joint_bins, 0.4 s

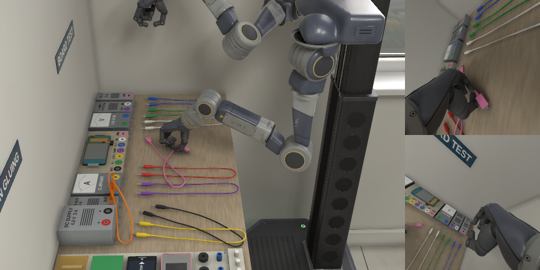R joints -51 88 51 93 -66 -98 -30, 536 -117 340, 0 0 -100, 100 0 0, 6, tips 17 32 106, 18 62 108, 6 43 74, -10 40 66, -21 39 60. L joints 22 7 -39 104 7 -70 -28, 470 94 0, 18 20 -96, -75 66 0, 0, tips 17 -38 107, 19 -54 108, 7 -44 73, -10 -40 65, -21 -39 58. Torso joints 614. Base. Camera 422 1518 999, -3 -83 -55, -100 3 1

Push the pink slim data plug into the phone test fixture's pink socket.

128 128 128 128 128 128 128 16 128 128 128 128 128 128 128 128 128 128 128 128 128 128 128 140 125 134 130 169 117 68 0 128 128 128 128 128 128 128 128 128 128 128 128 128 128 128 128 128 128 128
